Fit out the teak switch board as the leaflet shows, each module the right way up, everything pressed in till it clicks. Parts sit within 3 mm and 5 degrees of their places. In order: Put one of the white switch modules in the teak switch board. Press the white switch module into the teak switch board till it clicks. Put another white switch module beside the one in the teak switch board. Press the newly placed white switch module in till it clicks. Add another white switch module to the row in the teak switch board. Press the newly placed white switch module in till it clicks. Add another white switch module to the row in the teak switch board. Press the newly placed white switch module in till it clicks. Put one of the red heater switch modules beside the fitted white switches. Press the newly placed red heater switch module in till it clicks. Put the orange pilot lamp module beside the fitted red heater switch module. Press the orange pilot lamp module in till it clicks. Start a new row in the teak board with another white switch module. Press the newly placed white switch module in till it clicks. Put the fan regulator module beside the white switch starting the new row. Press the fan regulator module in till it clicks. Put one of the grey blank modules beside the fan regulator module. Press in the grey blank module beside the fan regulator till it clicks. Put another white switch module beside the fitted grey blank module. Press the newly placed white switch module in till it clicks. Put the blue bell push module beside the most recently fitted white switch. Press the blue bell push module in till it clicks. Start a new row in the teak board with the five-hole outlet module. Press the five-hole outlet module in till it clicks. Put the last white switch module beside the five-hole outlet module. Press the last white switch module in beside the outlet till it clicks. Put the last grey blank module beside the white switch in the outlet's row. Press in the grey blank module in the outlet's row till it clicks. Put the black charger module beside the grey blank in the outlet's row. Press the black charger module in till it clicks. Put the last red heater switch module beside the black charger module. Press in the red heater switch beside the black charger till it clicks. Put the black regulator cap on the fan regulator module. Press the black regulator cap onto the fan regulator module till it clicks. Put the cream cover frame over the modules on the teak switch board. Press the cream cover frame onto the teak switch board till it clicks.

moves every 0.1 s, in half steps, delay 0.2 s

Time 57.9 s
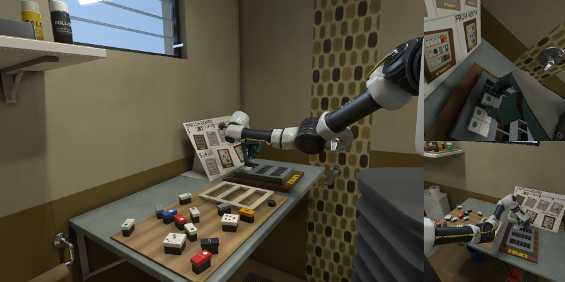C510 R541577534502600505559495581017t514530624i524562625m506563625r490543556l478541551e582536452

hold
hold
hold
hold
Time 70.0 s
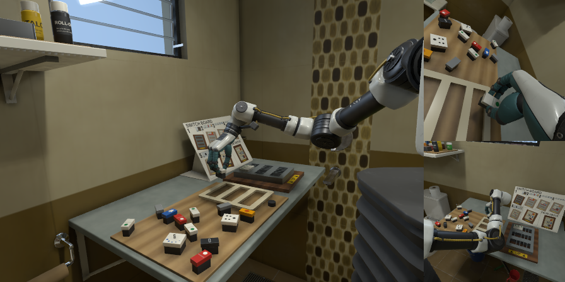C510 R507570480494600497419494441017t515530624i524562625m506562625r490543556l478542551e598534460

R543496518500444500500
R534496511500456500500
R523498505499472497500
hold
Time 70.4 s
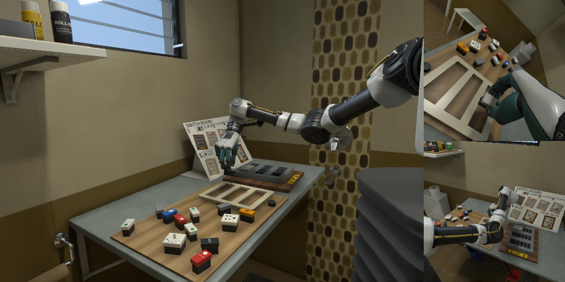C510 R516570485496600495449493414017t515530624i524562625m506562625r490543556l478542551e590529460

R505496497
hold
hold
hold
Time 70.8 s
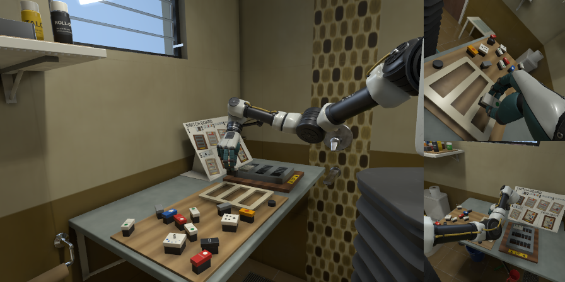C510 R518570485497600494457493410017t515530624i524562625m506562625r490543556l478542551e586528460

hold
B500498499
B500491496
B500482492
B500473489
B501465486
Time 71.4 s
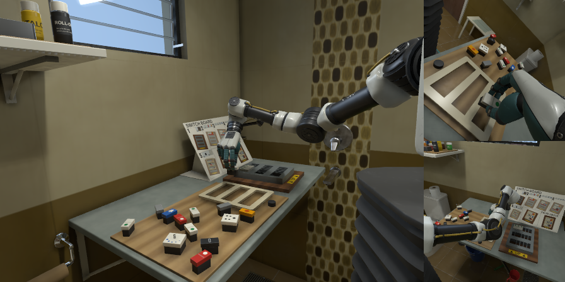C510 R519569486497600494456493410017t515530624i524562625m506562625r490543556l478542551e587528461

B501459483
B500455481
B500453480
B500454480
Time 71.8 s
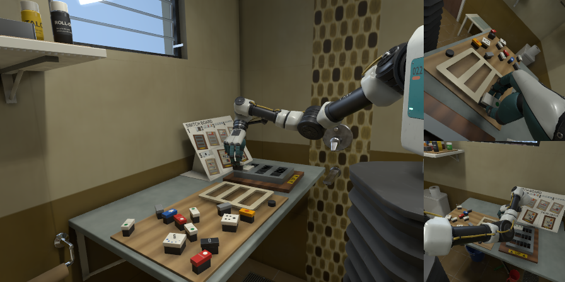C510 R527570504497600494453493412017t515530624i524562625m506562625r490543556l478542551e593528476

B500458481
B500462484
B500468487
B500477490
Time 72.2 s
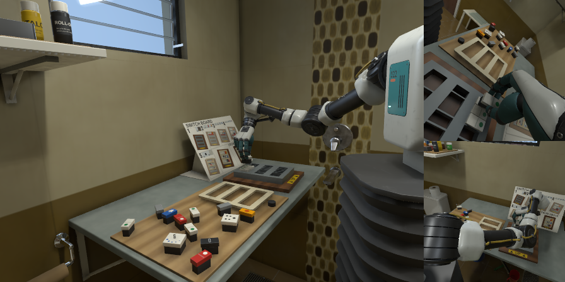C510 R539570528497600494448493415017t515530624i524562625m506562625r490543556l478542551e604528495

B500487494
R501494492502500501500
R501494492
hold
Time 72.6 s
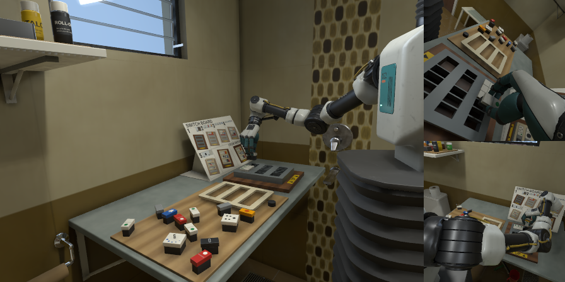C510 R546570541496600494445493417017t515530624i524562625m506562625r490543556l478542551e611528506

hold
hold
hold
hold
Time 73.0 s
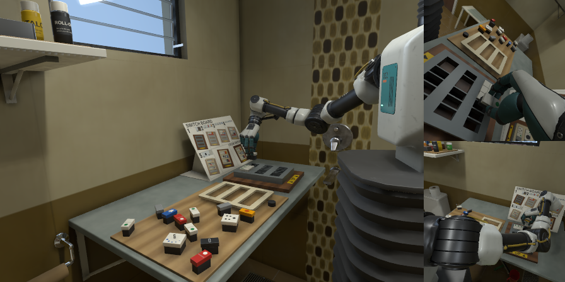C510 R546569540496600495445494417017t515530624i524562625m506562625r490543556l478542551e611528506

hold
R495514488
R492534485501500498500
R492540485
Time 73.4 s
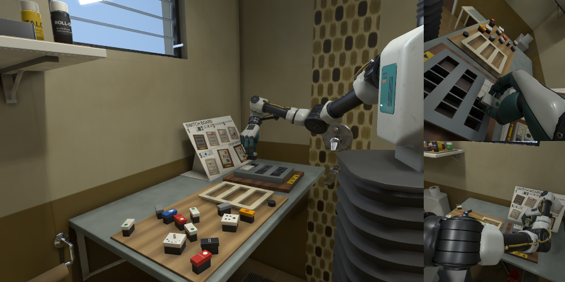C510 R546570540496600494445493417017t515530624i524562625m506562625r490543556l478542551e610528506

R496528492
R501514496
hold
hold
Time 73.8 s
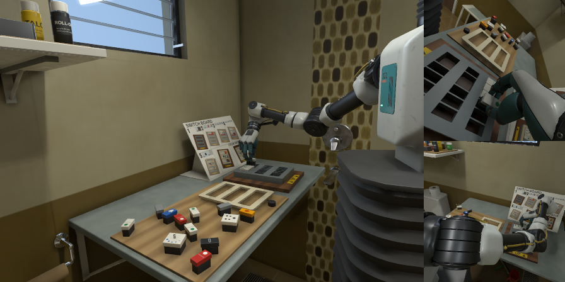C510 R545577538497600495445494417017t515530624i524562625m506562625r490543556l478542551e608531504

hold
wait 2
R503498499502500501500
R503500499
R503506499
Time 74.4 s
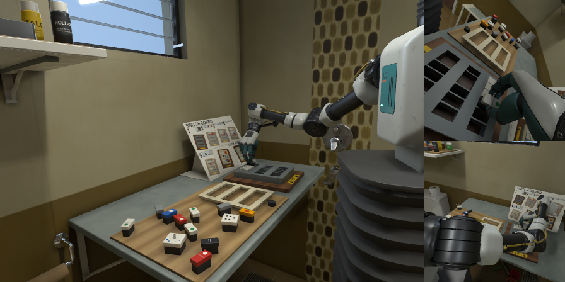C510 R545578538497600495445494417017t515530624i524562625m506562625r490543556l478542551e608531503

R501510496
R501512496
R501506496
hold
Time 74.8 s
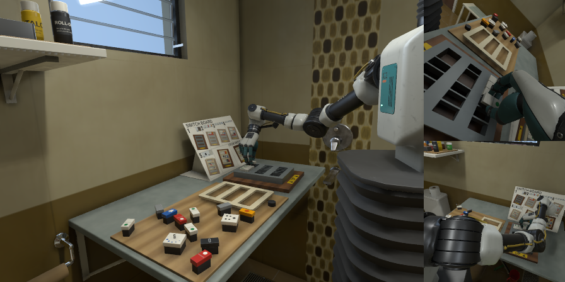C510 R545580539497600495445494417017t515530624i524562625m506562625r490543556l478542551e608532503

hold
R501498496t501511497i499495499m500495498
R501496496t501500500i500499500m500499500
Rt500498500i500502500m500502500
R501492496t500496500i500504500m500504500
R503476497t500493500i500509500m500509500r500499502l500499501
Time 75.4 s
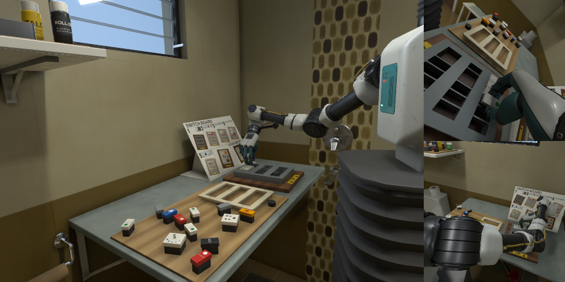C510 R544580539497600495445494417020t515527624i524563625m506563625r490543556l478542551e608532503

R504462499r500497503l501497503
R513464513503500497500t500497500r500498506l500498505
R520480523506500496500r500499504l500499503
R520494523508500496500r500500503l500500502
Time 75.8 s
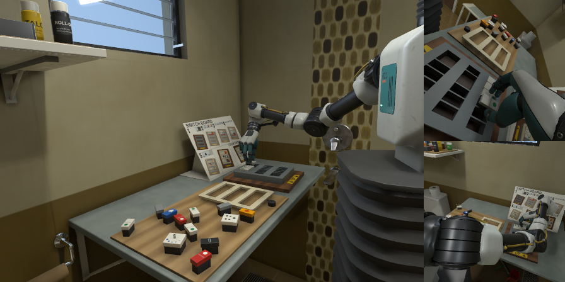C510 R545576539497600496445495417035t515521624i524571625m506571625r490540559l479540553e609531504

R514502515505500497500r500500502l501500502
R509510505r500500502
R504516499r500500502l500500502
R501522496r500500502l500500502
